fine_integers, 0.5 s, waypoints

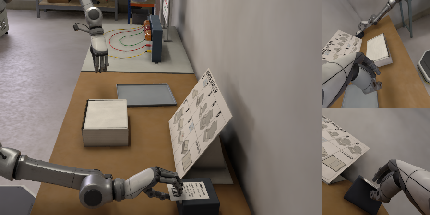R 822 -531 80, 83 6 -56, 56 4 83, 28, tips 15 28 134, 25 72 136, 6 74 135, -11 72 131. L 537 203 177, -5 11 -99, -37 92 12, 20, tips 16 -33 134, 25 -69 135, 6 -69 136, -12 -69 131. Base. Camera 695 -1351 779, 8 89 -46, 100 -7 5
82217,-53065,7986,15805,16974,9029,2826,1489,2823,13409,2484,7180,13566,647,7358,13541,-1149,7235,13144,53738,20317,17718,5890,-30560,-1879,1998,1558,-3254,13424,2508,-6887,13526,625,-6857,13550,-1156,-6926,13142,0,0,0

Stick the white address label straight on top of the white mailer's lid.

82004,-53251,8586,15818,16965,9002,1546,1625,3329,13389,2486,6454,13553,646,6699,13527,-1148,6432,13145,53769,20218,17759,5829,-30549,-1837,2042,1593,-3197,13372,2589,-6820,13501,623,-6792,13459,-1155,-6889,13142,-59,-8,3
